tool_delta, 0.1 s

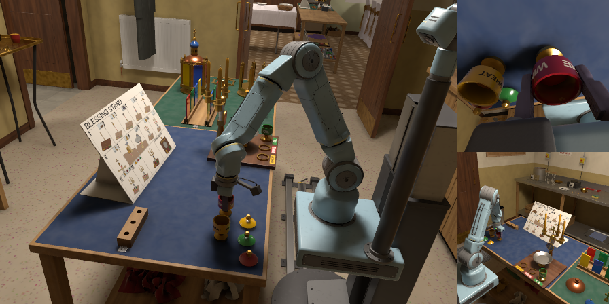R 28 667 874, 0 100 0, 14 0 99, 49. Base. Camera 731, 3 48 88, 100 -6 0

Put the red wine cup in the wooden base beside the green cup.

R491541479500500500491 B500500500
